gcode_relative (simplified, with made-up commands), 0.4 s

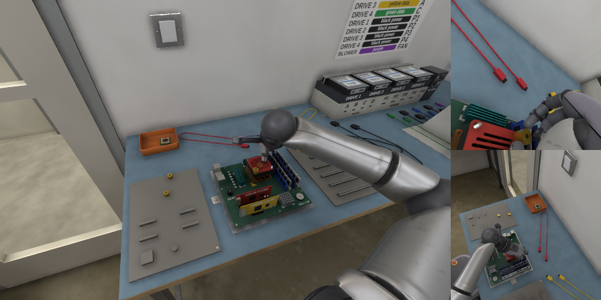R 442 -361 58, -1 1 -100, 75 -66 -1, 11, tips 15 23 90, 14 56 92, 5 37 62, -8 34 55. Base. Head -30 42. Camera 123 -45 475, 64 -37 -67, -50 -87 0

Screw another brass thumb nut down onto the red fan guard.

G91 G1 X1.1 Y-1.0 Z0.3 A0.0 B-0.1 C33.1 S10.9
